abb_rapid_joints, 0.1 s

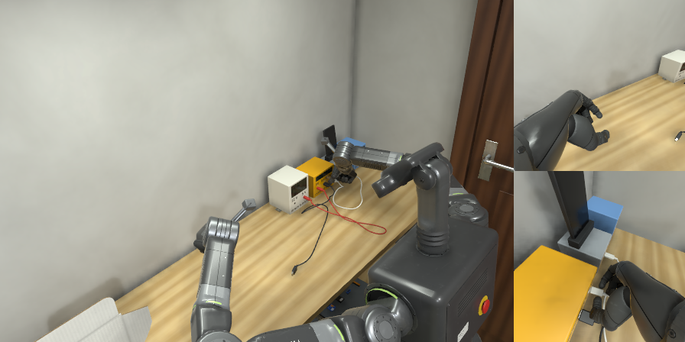R joints 87 52 -80 69 53 -80 119, 647 -462 29, 38 20 -90, 1 -98 -21, 8, tips 18 30 107, 18 63 108, 6 44 74, -10 40 66, -22 39 59. L joints 142 68 -117 117 92 -54 58, 491 227 232, 7 -38 -92, -100 1 -8, 14, tips 15 -26 125, 15 -68 126, 6 -43 74, -10 -40 66, -21 -39 60. Torso joints 208. Base. Camera -257 757 1012, 64 -57 -52, -70 -71 -7
T_ROB_R: MoveAbsJ [87.0,51.7,-79.8,69.5,52.6,-80.3,119.3], vmax, fine, tool0;
T_ROB_R: g_MoveTo 8.1;
T_ROB_R: Set_thumb [17.8,30.5,106.6];
T_ROB_R: Set_index [18.3,63.5,108.1];
T_ROB_R: Set_middle [6.0,43.5,73.9];
T_ROB_R: Set_ring [-10.0,40.1,65.9];
T_ROB_R: Set_little [-21.7,39.0,59.4];
T_ROB_L: MoveAbsJ [142.4,67.8,-116.6,117.1,91.7,-54.0,58.3], vmax, fine, tool0;
T_ROB_L: g_MoveTo 14.2;
T_ROB_L: Set_thumb [15.0,-26.4,124.6];
T_ROB_L: Set_index [15.3,-67.9,125.7];
T_ROB_L: Set_middle [6.4,-43.4,74.1];
T_ROB_L: Set_ring [-9.9,-40.3,66.4];
T_ROB_L: Set_little [-21.1,-38.9,59.8];
Set_torso [208.3];
Set_base [0.0,0.0,0.0];

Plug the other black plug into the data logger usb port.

T_ROB_R: MoveAbsJ [87.0,51.7,-79.8,69.6,52.6,-80.3,119.4], vmax, fine, tool0;
T_ROB_R: g_MoveTo 5.7;
T_ROB_R: Set_thumb [17.8,33.4,106.6];
T_ROB_R: Set_index [18.3,60.5,108.1];
T_ROB_R: Set_middle [5.7,43.7,73.8];
T_ROB_R: Set_ring [-10.1,40.0,65.6];
T_ROB_R: Set_little [-21.4,39.0,59.5];
T_ROB_L: g_MoveTo 14.1;
T_ROB_L: Set_thumb [14.7,-27.2,124.1];
T_ROB_L: Set_index [15.3,-68.0,125.6];
T_ROB_L: Set_middle [6.3,-43.6,73.8];
T_ROB_L: Set_ring [-10.0,-40.5,65.8];
T_ROB_L: Set_little [-21.2,-39.7,59.3];
